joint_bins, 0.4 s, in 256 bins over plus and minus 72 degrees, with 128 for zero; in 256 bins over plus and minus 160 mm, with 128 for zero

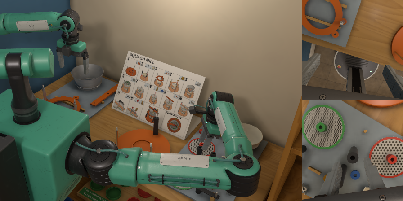R joints 107 76 -108 104 -75 89 -94, 499 -447 130, -11 18 -98, 85 52 0, 39. L joints 120 38 -92 110 -63 97 -107, 483 137 328, 0 0 -100, 0 -100 0, 110. Torso joints 620. Base. Camera -575 -683 1108, 74 33 -58, 42 -91 3

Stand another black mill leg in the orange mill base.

124 128 127 129 126 123 128 90 128 128 128 128 128 128 128 255 128 128 128 128
